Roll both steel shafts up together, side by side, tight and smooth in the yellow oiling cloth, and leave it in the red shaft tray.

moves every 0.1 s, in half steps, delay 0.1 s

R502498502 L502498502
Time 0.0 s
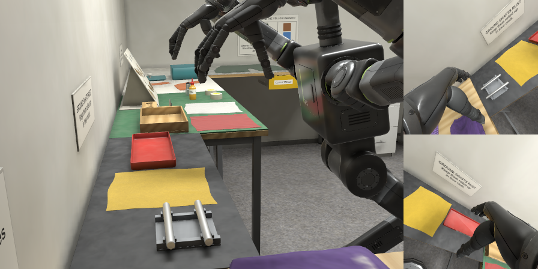C516 R494525546500600500400500496096t515488623i521606624m504606625r487607622l472604602e520496624 L514525436500600500600500504096t515512623i521394624m504394625r487393622l472396602e598522420

B497504501
B489514504
B479527507
B471537510
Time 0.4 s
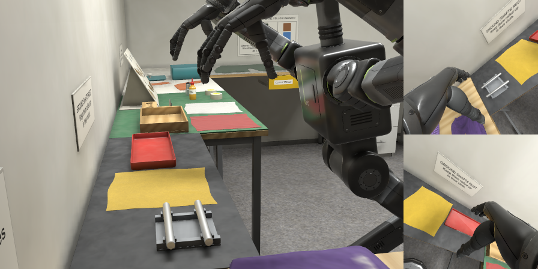C516 R496526543501600500400501496096t515488623i521606624m504606625r487607622l472604602e521496622 L516525434501600500600499504096t515512623i521394624m504394625r487393622l472396602e601522418

B468541511
B470538511
B477528508
B488515504
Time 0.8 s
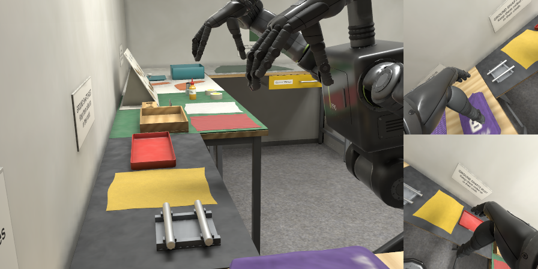C516 R512525522499600501400500493096t515488623i521606624m504606625r487607622l472604602e532496604 L535525413499600501600500507096t515512623i521394624m504394625r487393622l472396602e618523403

hold
hold
hold
L503498494
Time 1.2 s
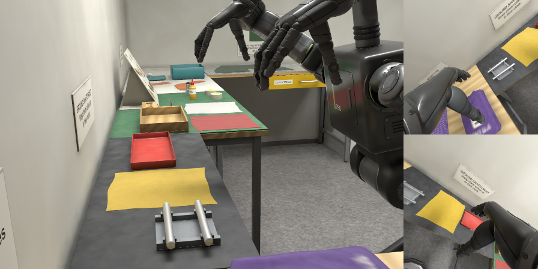C516 R512525522500600500400500493096t515488623i521606624m504606625r487607622l472604602e535497601 L536525414500600500600500508096t515512623i521394624m504394625r487393622l472396602e622521399

hold
hold
hold
hold
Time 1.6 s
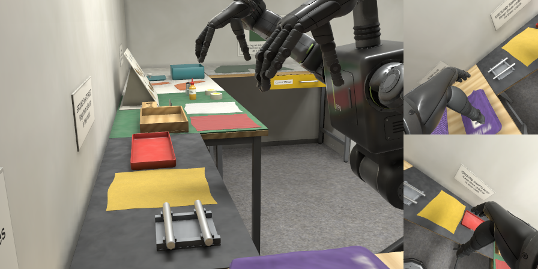C516 R513525520500600500400500492096t515488623i521606624m504606625r487607622l472604602e535496600 L537525412500600500600500508096t515512623i521394624m504394625r487393622l472396602e622522399

hold
hold
hold
Lr500504501
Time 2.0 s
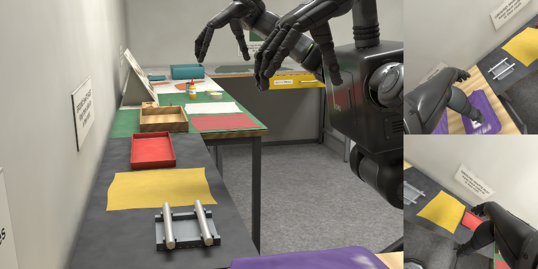C516 R513525521500600500400500492096t515488623i521606624m504606625r487607622l472604602e535496600 L536525412500600500600500508096t515512623i521394624m504394625r487393622l472396602e622522399

Li501500500m501500500r500524499l501512505
Li502500500m502500500r501557481l505543504
Li502500500r502558455l507562480
Lr503536451l505548456
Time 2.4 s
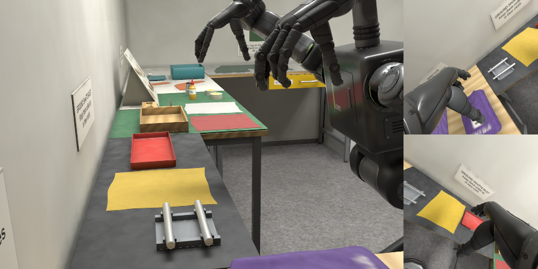C516 R513525521500600500400500492096t515488623i521606624m504606625r487607622l472604602e535496600 L536525412500600500600500508096t515512623i523395624m505394625r488440611l475428609e622522399

Lr501510470l502519460
Ll501501477
Lr500500498l501500495
Lr501500498l501500498
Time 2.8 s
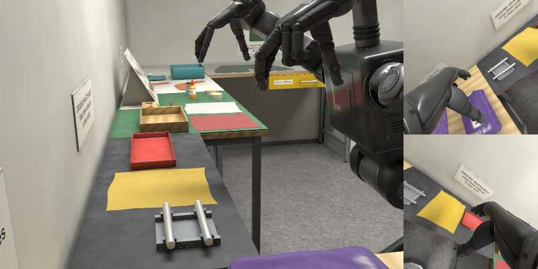C516 R513525521500600500400500492096t515488623i521606624m504606625r487607622l472604602e535496600 L536525412500600500600500508096t515512623i523394624m506394625r490461571l479461562e622522399

Rr500497501 Ll500500498
Ri501500500m501500500r500476499l501488505 Lr500500498l500500498
Ri502500500m502500500r501442481l505457504 Lr500500498
Ri502500500r502441455l507438480 Lr500499497l500499499
Rr503465451l505452456 Lr500500498
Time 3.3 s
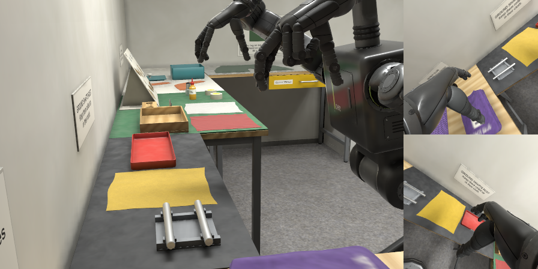C516 R513525521500600500400500492096t515488623i522605624m505606625r487575619l474586609e535496600 L536525412500600500600500508096t515512623i523394624m506394625r490461568l479462560e622522399

Rl502481460 Lr500499499
Rl501499477
Rl501500495
Rr500500496l500500496
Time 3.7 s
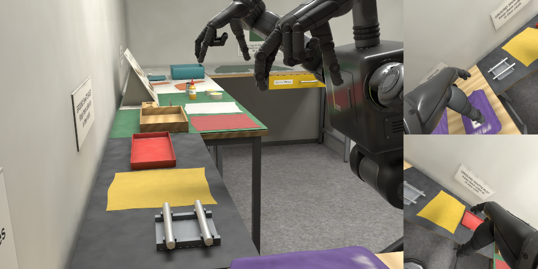C516 R513525521500600500400500492096t515488623i523606624m506606625r490540570l478539564e535496600 L536525412500600500600500508096t515512623i523394624m506394625r490460566l479461560e622522399

Rr500501496l500500498 L500500502
L498508498502498500500
Rr500500499 L495518493504494500500e496518496
L489528491506492499500e497524494
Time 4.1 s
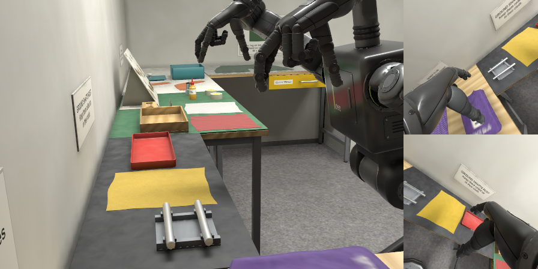C516 R513525521500600500400500492096t515488623i523606624m506606625r490540566l479538560e535496600 L536526412500600501600500508096t515512623i523394624m506394625r490460566l479461560e621523399

L485536490506490499500e495526493
L481546490506490499500e489532493
L475556493508490499500e483540492
L468562499508490499500e479544492
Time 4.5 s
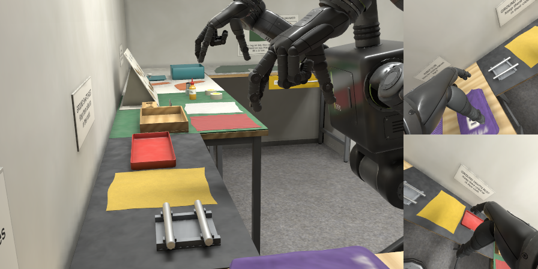C516 R513525521500600500400500492096t515488623i523606624m506606625r490540566l479538560e535496600 L533534410501600505599499515096t515512623i523394624m506394625r490460566l479461560e620528398

L461564506508490499500e473548491
L458566514506492499500e467542492
L453568525504496496500e462542496
L448566535502498496500e456538495
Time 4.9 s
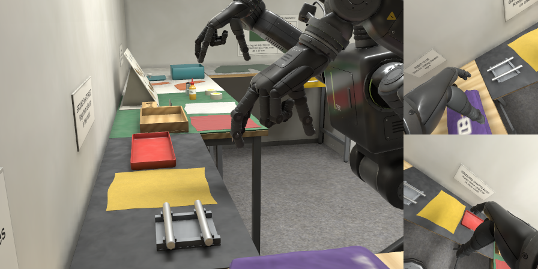C516 R513525521500600500400500492096t515488623i523606624m506606625r490540566l479538560e535496600 L526547410501599511598496521096t515512623i523394624m506394625r490460566l479461560e615538396

L445562544e452530499
L444556550e454522501
L448550557498502502500e449518505
L451542561494504501500e447512506
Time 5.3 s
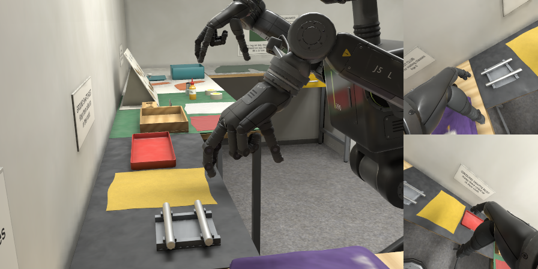C516 R513525521500600500400500492096t515488623i523606624m506606625r490540566l479538560e535496600 L514561418503599513597494522096t515512623i523394624m506394625r490460566l479461560e605544396

L453536563492506501500e445506508
L457528560492506503500e451500509
L464524554492506503500e457494509
L473518549492506503500e461494510
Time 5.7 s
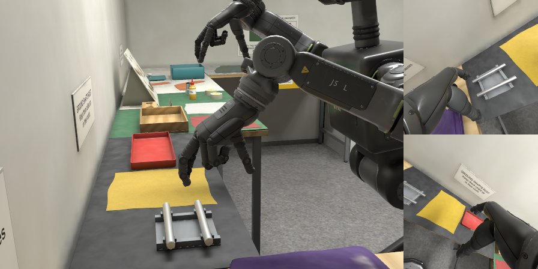C516 R512525521500600500400500492096t515488623i523606624m506606625r490540566l479538560e535496600 L504569430503600508598496518096t515512623i523394624m506394625r490460566l479461560e593546398

L477512544492506503500e467494509
L482510536492506503500e473494507
L485504529494504503500e479492506
L492502519e485494504
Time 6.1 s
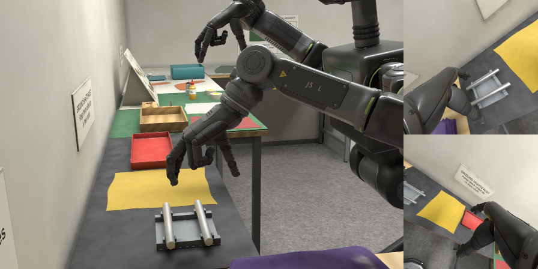C516 R513525521500600500400500492096t515488623i523606624m506606625r490540566l479538560e535496600 L498573439501600502599499515096t515512623i523394624m506394625r490460566l479461560e586544400

L497500512498500502500
hold
hold
hold
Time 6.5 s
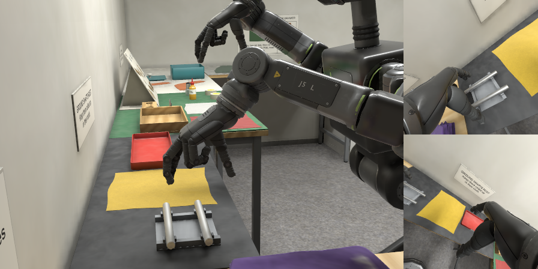C516 R513525521500600500400500492096t515488623i523606624m506606625r490540566l479538560e535496600 L497573441500600500599500514096t515512623i523394624m506394625r490460566l479461560e584544400

hold
hold
L504494502
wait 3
R498508500500498500500t500504501i500493501m500496500 L502498502t500496501i500507501m500504500
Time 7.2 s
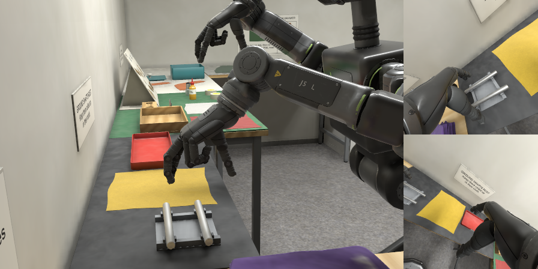C516 R513525521500600500400500492096t515488623i523606624m506606625r490540566l479538560e535496600 L497573441500600500599500514096t515512623i523394624m506394625r490460566l479461560e584544400

R494520495500496500500t500510501i500487501m500490500 L502500502t500490501i500513501m500510500
R489538491500492500500t500511501i501486501m500488500 L502504502t500489501i501514501m500512500
R485552486500488500500t500513500i501489500m500488500 L502506502t500487500i501511500m500512500
R480568482500486500500t500512500i500489500m500488500 L502506502t500488500i500511500m500512500
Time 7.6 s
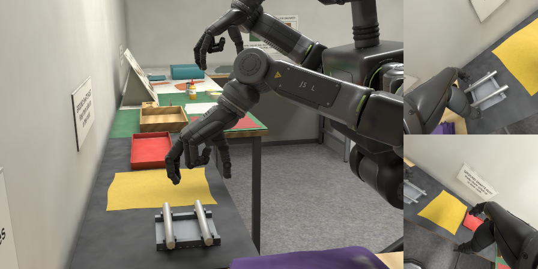C516 R511531519500600501401500488079t515499624i524591626m506595625r490540566l479538560e533499600 L497574441500600500599500514079t515501624i524409626m506405625r490460566l479461560e584544400

R476580479498484500500t500512500i500489500m500488500 L502508502500502500500t500488500i500511500m500512500
R474588477498482500500t500513500i500489500m500488500 L502510502t500487500i500511500m500512500
R474588477500482502500t500511500i500488500m500488500 L502510502t500489500i500512500m500512500
R474586475500482502500t500510500i500494500m501489500 L502508502t500490500i500506500m500511500
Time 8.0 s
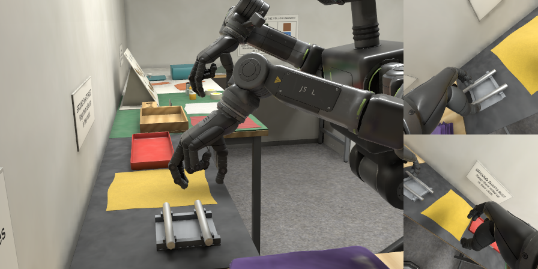C516 R505548514501600500403501477049t515514624i524577626m506580625r490540566l479538560e528508600 L497576441500600500599500513049t515486624i524423626m506420625r490460566l479461560e585544400

R474586475498482500500t500503500i500495500m501495500 L502508502t500497500i500505500m500505500
R473588475498482500500t500502500m500496500 L502510502t500498500m500503500
R472588477498482500500t500499500m500499500 L502512502t500501500
R474586477500482502500t500507499i499496499m500495499r500500499l500501499 L502516500t500493499i499504499m500505499r500500499l500500499
